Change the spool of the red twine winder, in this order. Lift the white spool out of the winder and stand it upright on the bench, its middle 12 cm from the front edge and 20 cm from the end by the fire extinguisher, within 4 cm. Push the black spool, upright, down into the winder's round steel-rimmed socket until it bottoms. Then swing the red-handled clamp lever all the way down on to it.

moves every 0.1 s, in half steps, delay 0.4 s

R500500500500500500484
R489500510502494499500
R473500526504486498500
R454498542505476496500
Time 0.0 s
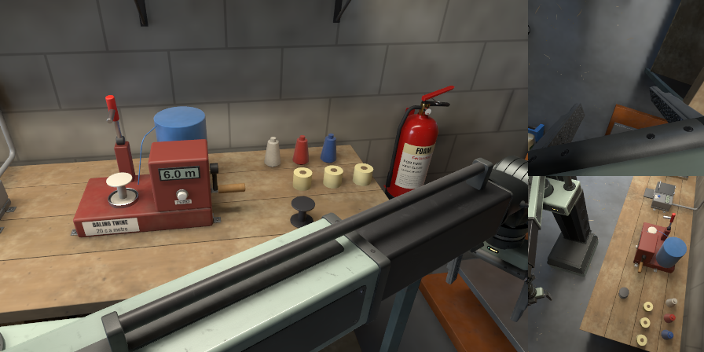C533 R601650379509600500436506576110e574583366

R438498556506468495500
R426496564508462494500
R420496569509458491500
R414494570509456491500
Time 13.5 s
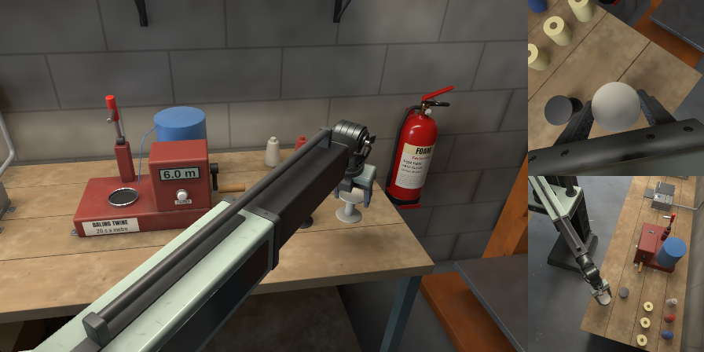C533 R558657467521590539587500451070e530597421

hold
hold
hold
R500508500e501510497
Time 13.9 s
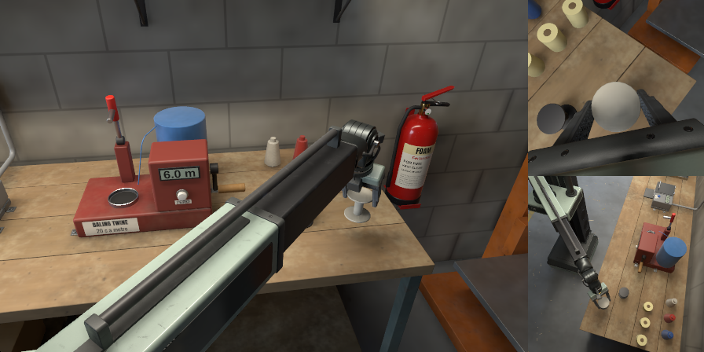C533 R562657468523589539587500450070e533597421

R500522500e501524497
R500538500e502536499
R500550500e504544503
R499558498e505546506
R500558500e505544506
R500554500e502544504
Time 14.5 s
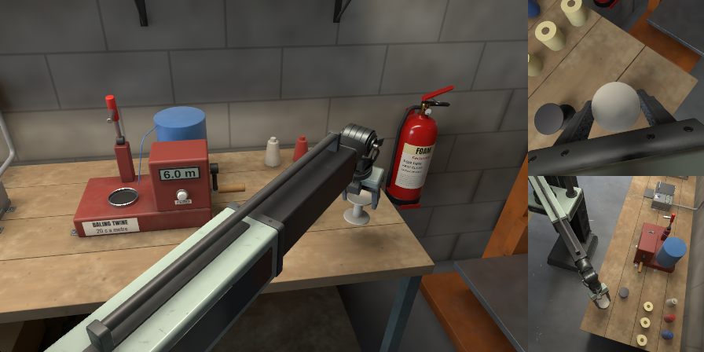C533 R562660468522589539587500450070e533599421

R498552501e500544500
R497552499e500544500
R500548500e501544497
R500538500e498544492
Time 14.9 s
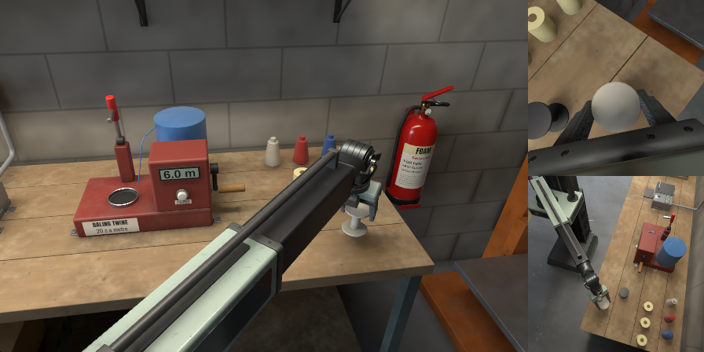C533 R562671468522590537587500450070e534609422

R500522500e499526494
hold
hold
hold
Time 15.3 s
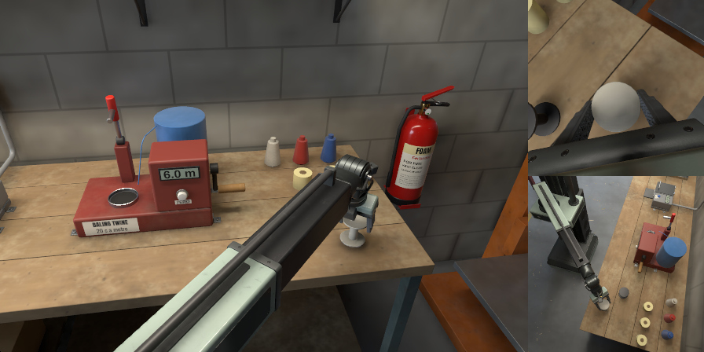C533 R562681468522590538587500450070e534619422

R501502502498500501524
hold
hold
hold
hold
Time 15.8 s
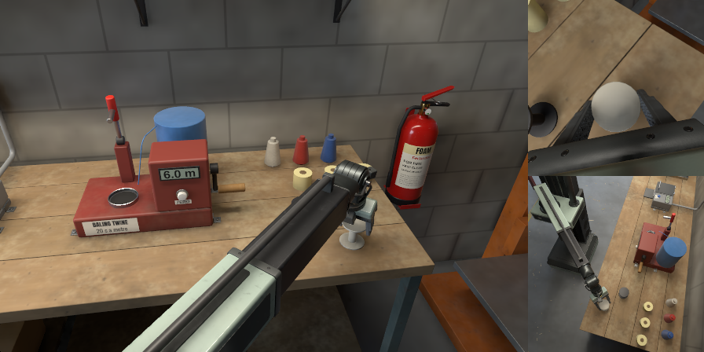C533 R562682467523589539587500450070e533622421

hold
hold
R490496478502500499500
R476494458504502498500
R458492440505502497500
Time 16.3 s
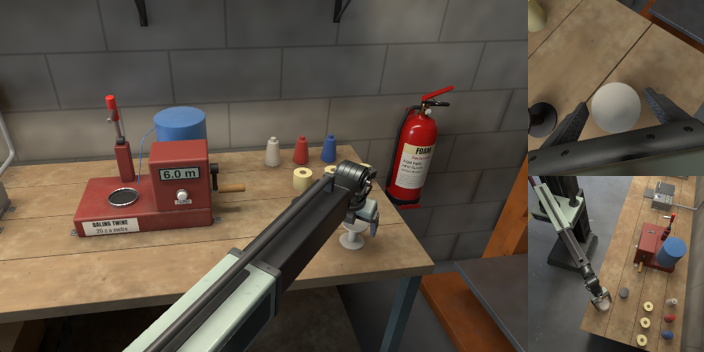C533 R562682468522589539587500450094e533623421

R445490436507502497500
R426488447509500496500
R409486473509498496500
R406488516508494494500
R412488553506490495500
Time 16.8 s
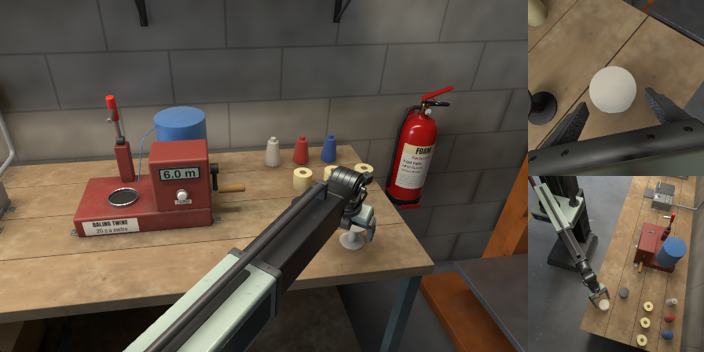C533 R557682460524588541586500450094e527622412

R423488575507488497500
R433486579510488497500
R449486573510490497500
R463486562509492496500
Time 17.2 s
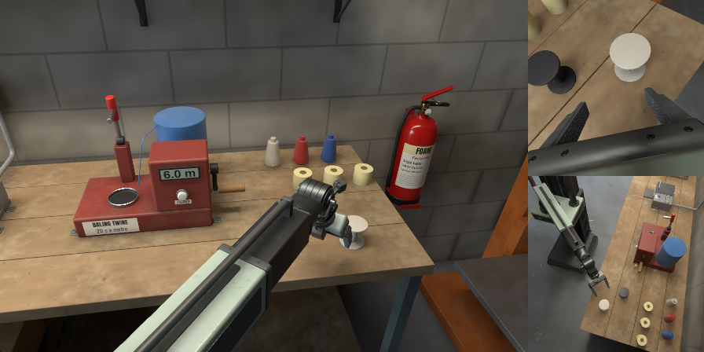C533 R539679454527584547587500451094e509622402

R477488544507494497500
R486490531506496499500
hold
R498498505
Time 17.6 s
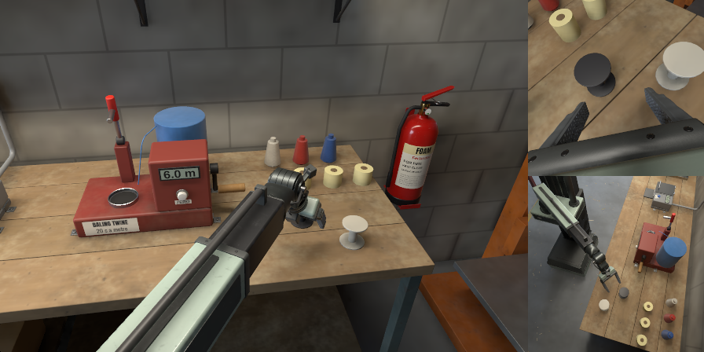C533 R525676470525580554591500458094e498622412

hold
hold
R506510508495500503500
R511520519487500504500
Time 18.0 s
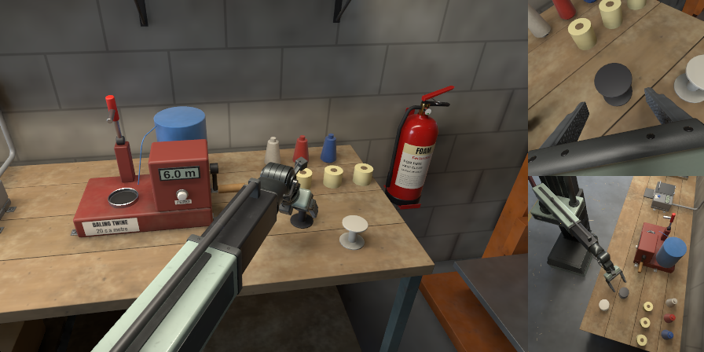C533 R521675477525578558592500460094e495622416

R517528532481500507500
R519530540480500510500
R519524540482500509500
R516518534487500506500
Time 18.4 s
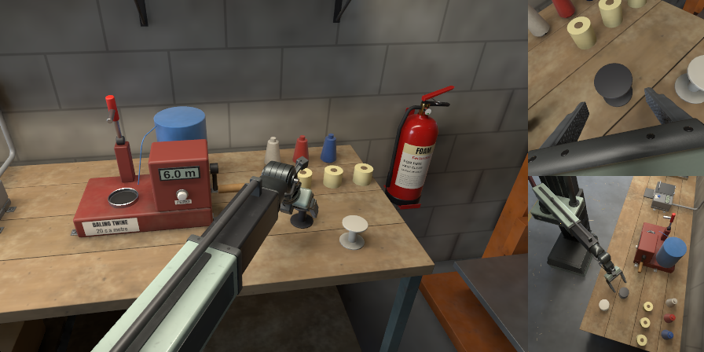C533 R522676479524580556592500461094e496622417

R510510526491500504500
R509506518495500503500
R504502509
R501500502
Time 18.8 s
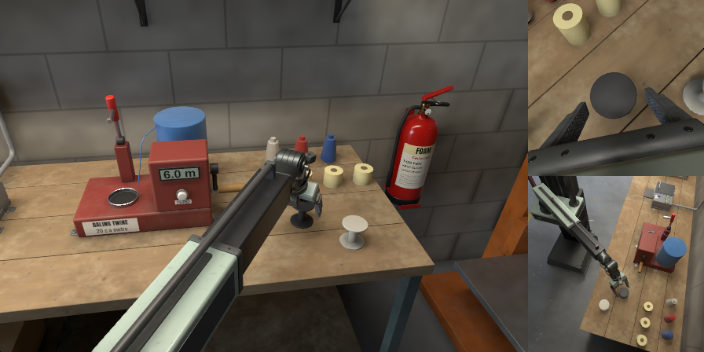C533 R526681487519587545592500461094e503622433

hold
R500500500500500500460
R500500500500500500460
R500500500500500500460
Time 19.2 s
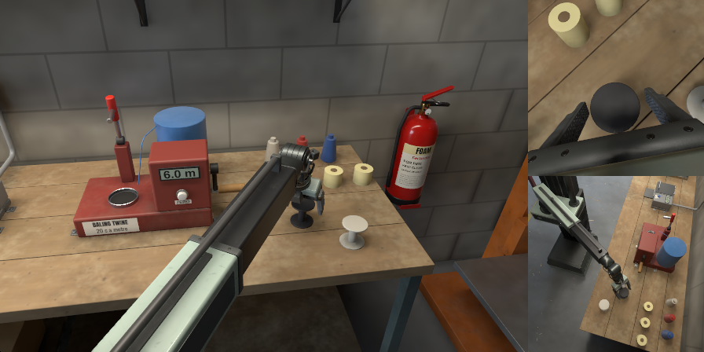C533 R527682490517589541592500461094e506622440

hold
R500500500500500500460
R500500500500500500490
R500500500500500500490
R500500500500500500490
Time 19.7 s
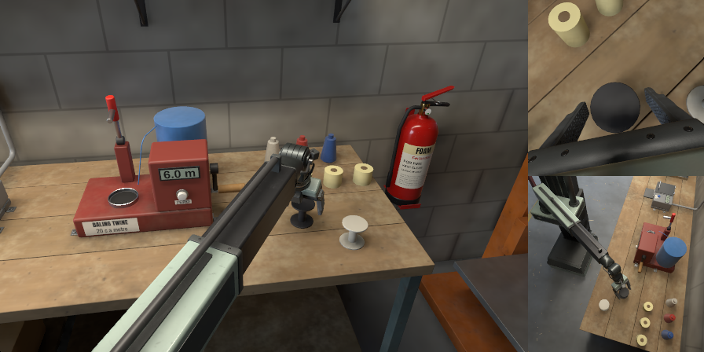C533 R527682490517589541592500461089e506622440

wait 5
R500496500
R500484500e498484501
R500468500e498468501
R500452500e496458497
R500442500e496454491
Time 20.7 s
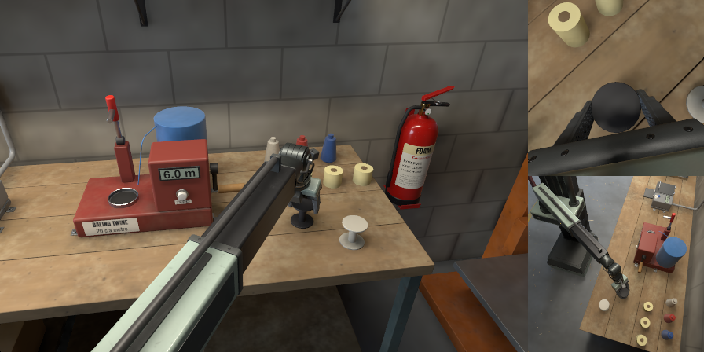C533 R527682490517589541592500461069e506622440

R500440500e496454491
R500444500e497456495
R500446500e497456499
R500446500e497456499
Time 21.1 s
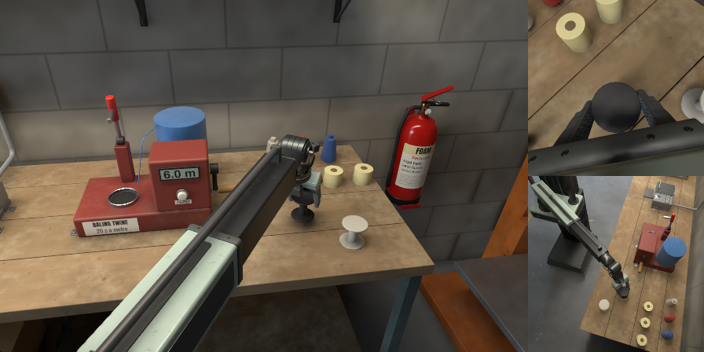C533 R527675490518589542592500461069e506617440

R500448500e497456499
R500456500e501456506
R499472498e501468506
hold
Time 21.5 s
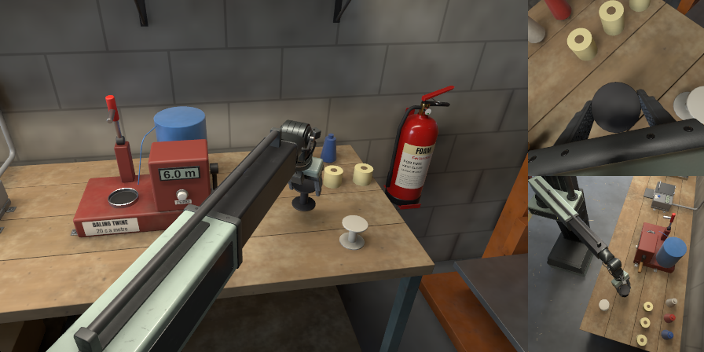C533 R527665490518588543592500461069e506607439

hold
hold
hold
hold
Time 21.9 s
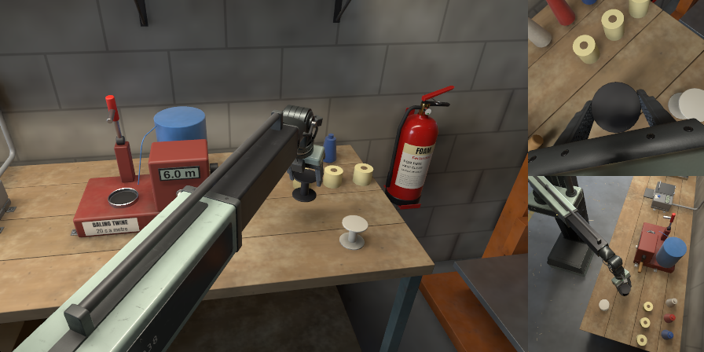C533 R527657490517589541592500461069e506598440

R481500487
R460500472500502500500
R438500459498502501500
R426504451496502502500
R413504448496502502500
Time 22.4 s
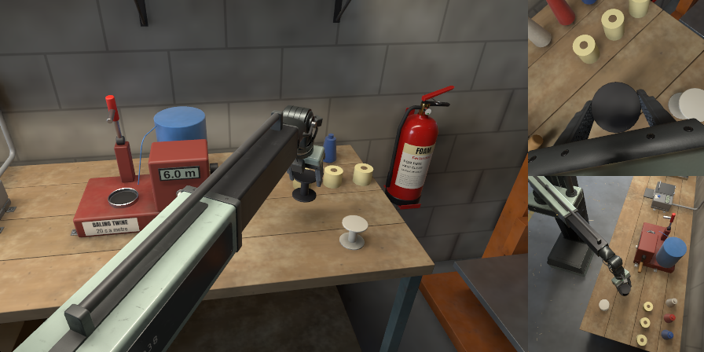C533 R527658490517589541592500461069e506598440

R403502447496504502500
R400502448
R399502451496502502500
R397504456
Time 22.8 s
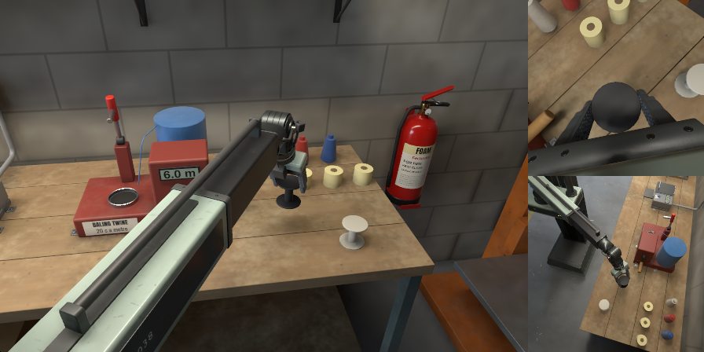C533 R513658481518590540591500459069e495598432

R394502460
R393502462498502501500
R394502464
R395502471499502503500
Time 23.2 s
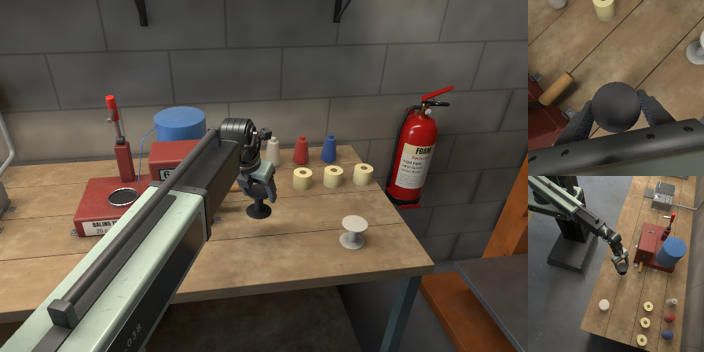C533 R492658470518591538590500457069e476598422

R392502474
R389502478499500503500
R389502480
R389502487498500501500
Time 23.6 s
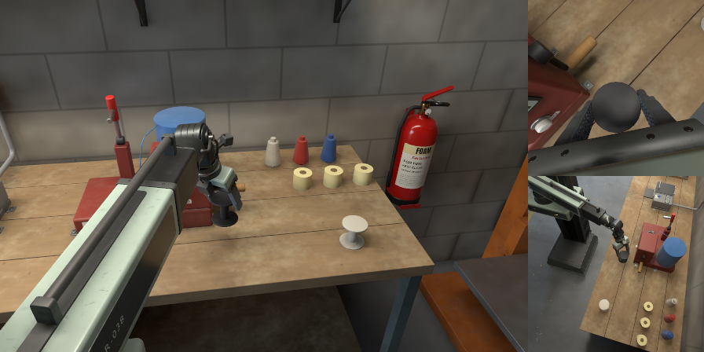C533 R469659462519591537590499456069e456598414

R388502494
R389502504501502502500
R391500517501502502500
R394498533501502502500
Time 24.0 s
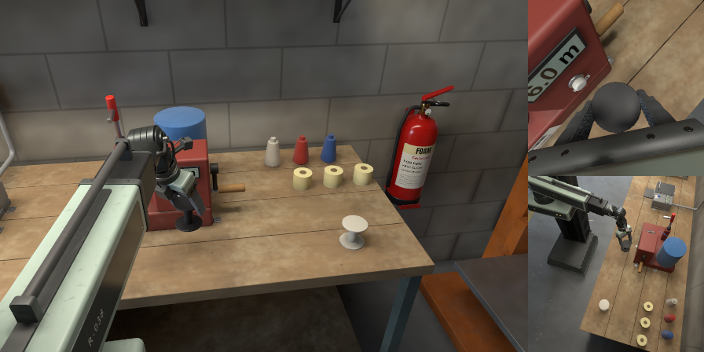C533 R445659457518591536590500456069e436598409

R400498546502502499500
R408498562502504499500
R418496575504504500500
R431496582504504500500
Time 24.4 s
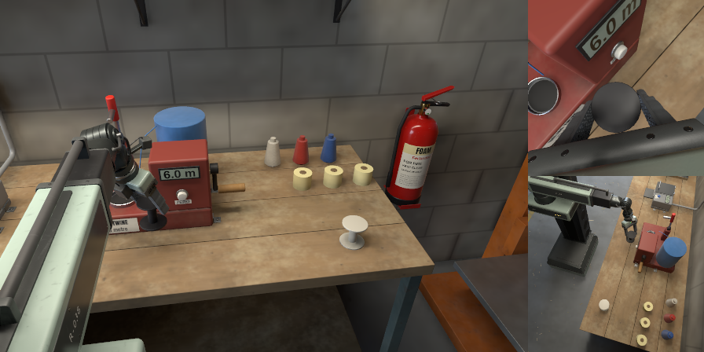C533 R421659459519591536589500454069e416598410

R444494582504504500500
R458496575504502498500
R470496563504502498500
R481496544
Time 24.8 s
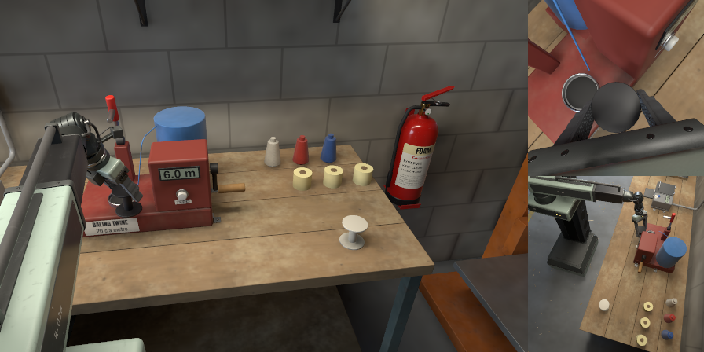C533 R402659473521591537587500451069e398598423

R490496529
R496498515
hold
hold
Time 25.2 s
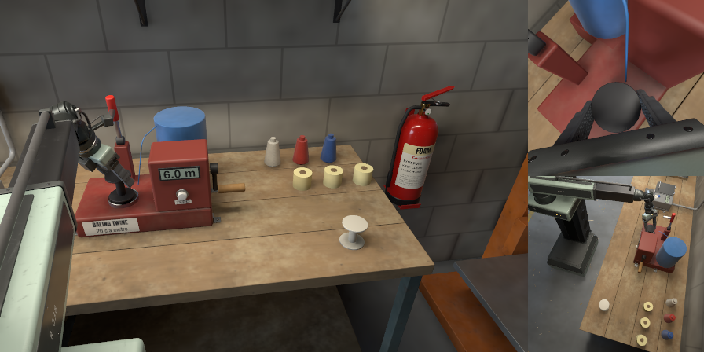C533 R394658488523590538586499449069e387598438

R500500500502502499500
hold
hold
hold
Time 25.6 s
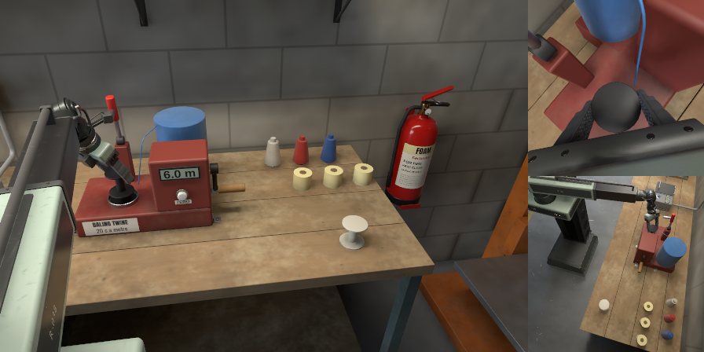C533 R393658491523590538586500449069e386597442

R500510500e502510499
R500524500e502524499
R500534500e502534499
R502532499e502532499
R502520499e502520499
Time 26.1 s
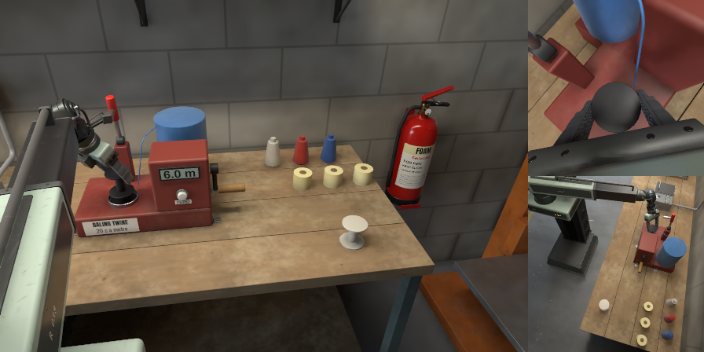C533 R393658491524589539586500448069e385598442

R500506500
hold
hold
R498504501498500501525
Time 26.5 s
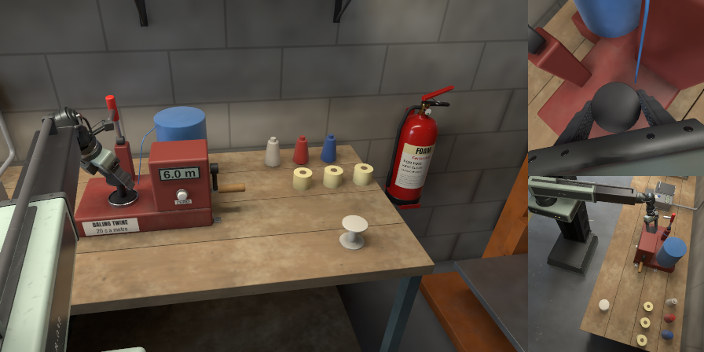C533 R393664491524589539586500449069e385604442

hold
hold
R501502502
hold
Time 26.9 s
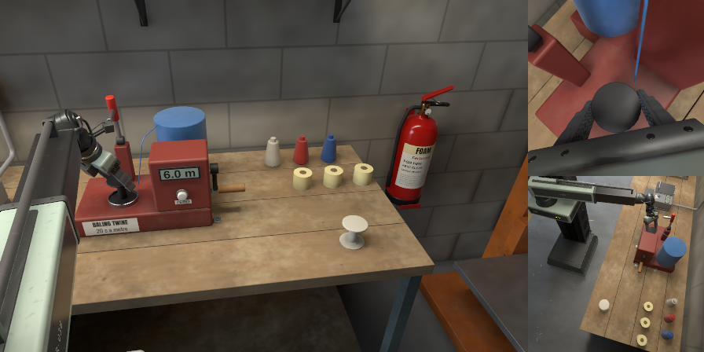C533 R393664491524589539586500449069e385605442

hold
hold
R500496500
R500488500e502488499
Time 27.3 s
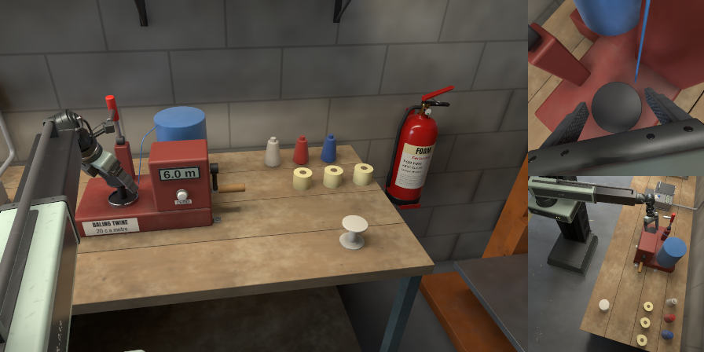C533 R393664491524589538586500449094e385605442

R500476500e502476499
R500464500e501466497
R500454500e500458496
R500446500e498456492
R500442500e497454490
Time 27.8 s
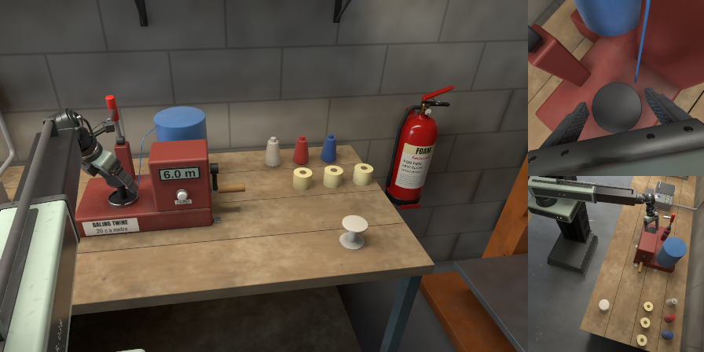C533 R393664491524589538586500449094e385604442

R500444500e498456492
R500444500e501456493
R500446500e502456495
R502448499e503456496
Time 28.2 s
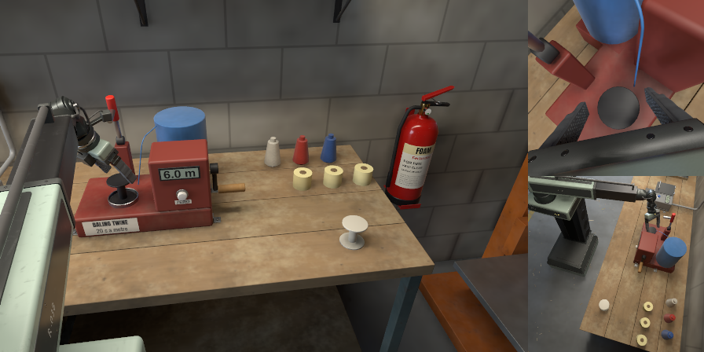C533 R393655491524589539586499449094e385595442

R502444499e502456495
R500444500e500456496
R500446500e501456497
R500446500e501456497
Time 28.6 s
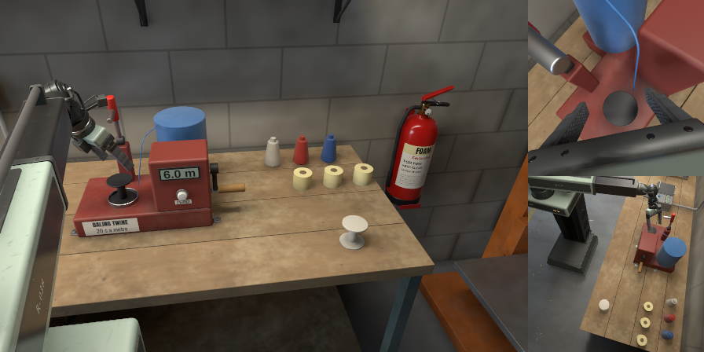C533 R393644491524588540586500449094e385585441

R500448500e502456499
R500448500e502456499
R500446500e503456496
R500446500e501456497
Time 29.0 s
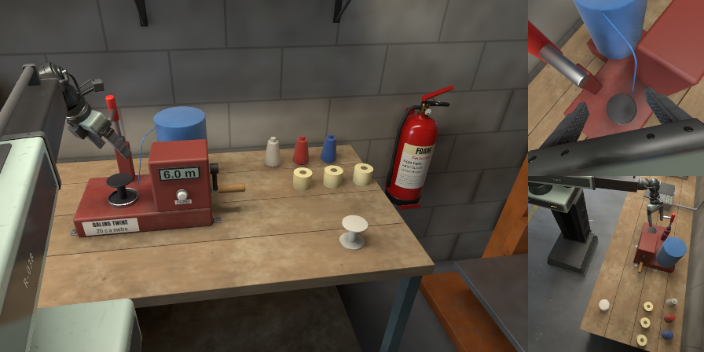C533 R393634491524588540586500449094e385575441

R500446500e501456497
R500450500e504456500
R502458499e506456504
R502468499e506464504
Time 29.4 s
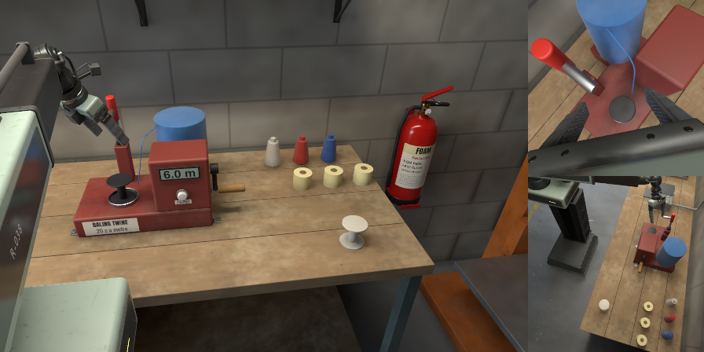C533 R393624491524589540586500449094e385565441

R500482500e503480501
hold
hold
hold
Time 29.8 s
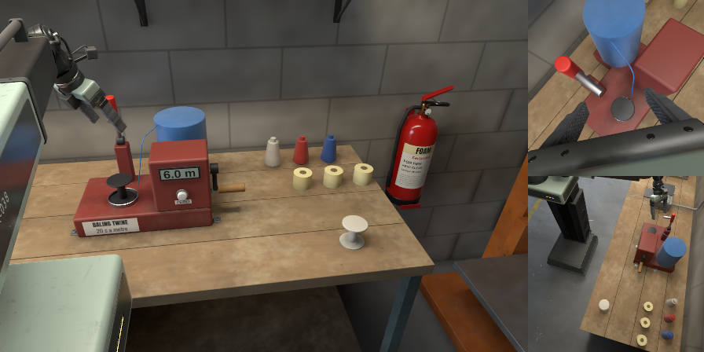C533 R393615491524589539586500449094e385555442

hold
R500494504505492497460
R501488506509486496460
R500482509513480494460
R499478512516476492500
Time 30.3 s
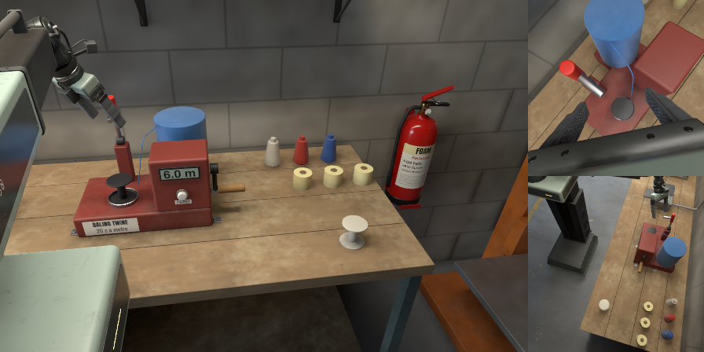C533 R393613491523589538586500449094e385553442

R499472516519474493500
R499468516522472494460
R498466519522470494460
R496466520522468494500
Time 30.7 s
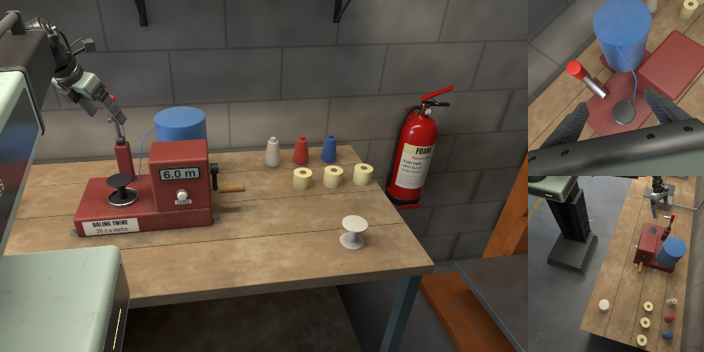C533 R393611492522586545590500457094e386553439

R494466525521468497500
R492464530521468499500
R489466543520468499500
R486470558518468500500
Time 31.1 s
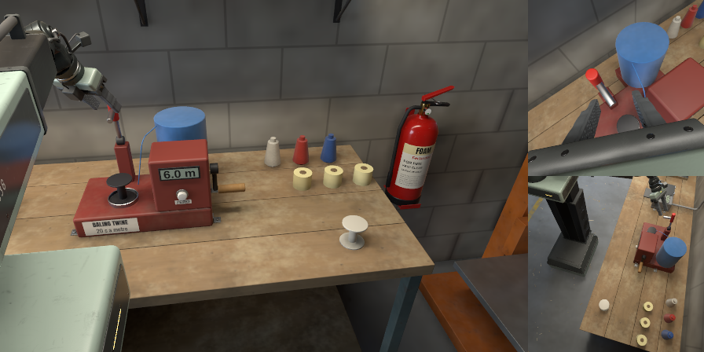C533 R393605496515577561597500476054e390553431

R483482579511472499500
R481494595503478501500
R482518593491488500500
R487536575479496497500
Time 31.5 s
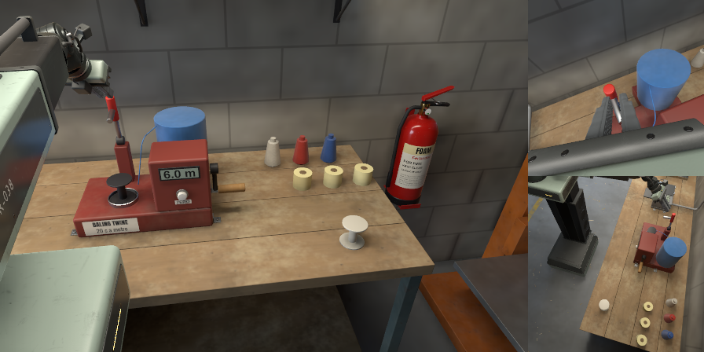C533 R391598503500567574600500500014e398553429

R493548541471500494500
R500552509467500496500
R504546480467500496500
R507538463471500496500
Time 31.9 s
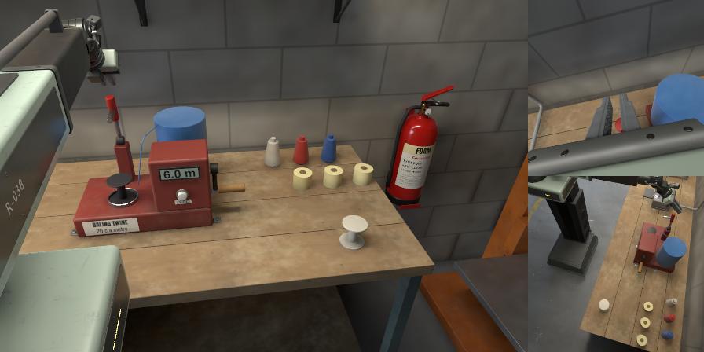C533 R387597521488566574599500516014e401553447

R508528452478500495500
R510520446483500497500
R511520439483500497500
R511518439483500497500
